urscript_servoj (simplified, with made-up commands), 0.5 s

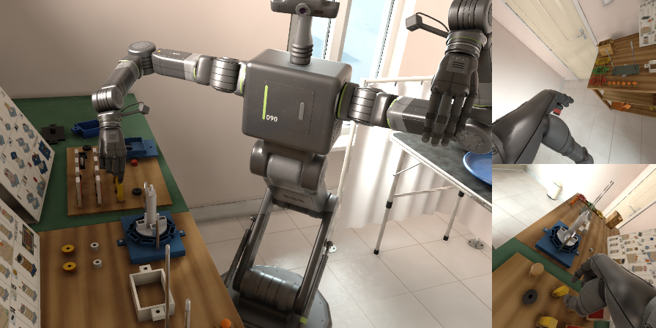R joints 108 97 -115 115 103 -49 -32, 363 -393 99, 0 0 -100, 74 68 0, 14, tips 15 26 124, 15 67 125, 6 43 74, -10 40 66, -22 40 59. L joints 111 62 -48 91 80 -115 24, 419 395 478, 0 0 -100, -100 0 0, 96, tips 15 12 123, 21 -106 124, 4 -106 125, -13 -107 122, -28 -104 102. Torso joints 273. Base. Camera 1345 381 816, -82 -32 -47, -40 91 8
right: servoj([1.8927, 1.6965, -2.0017, 2.0086, 1.7935, -0.8580, -0.5564])
right: rq_move(218)
right: set_thumb([0.015, 0.026, 0.124])
right: set_index([0.015, 0.067, 0.125])
right: set_middle([0.006, 0.043, 0.074])
right: set_ring([-0.010, 0.040, 0.066])
right: set_little([-0.022, 0.040, 0.059])
left: servoj([1.9413, 1.0735, -0.8347, 1.5865, 1.4043, -2.0107, 0.4171])
left: rq_move(0)
left: set_thumb([0.015, 0.012, 0.123])
left: set_index([0.021, -0.106, 0.124])
left: set_middle([0.004, -0.106, 0.125])
left: set_ring([-0.013, -0.107, 0.122])
left: set_little([-0.028, -0.104, 0.102])
set_torso([0.273])
set_base([0.000, 0.000, 0.0000])

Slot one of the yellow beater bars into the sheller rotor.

right: servoj([1.8812, 1.6942, -2.0133, 2.0026, 1.7955, -0.8362, -0.5645])
right: set_thumb([0.015, 0.026, 0.125])
right: set_index([0.015, 0.067, 0.126])
right: set_ring([-0.011, 0.040, 0.066])
right: set_little([-0.021, 0.039, 0.059])
set_base([0.000, 0.000, 0.0002])
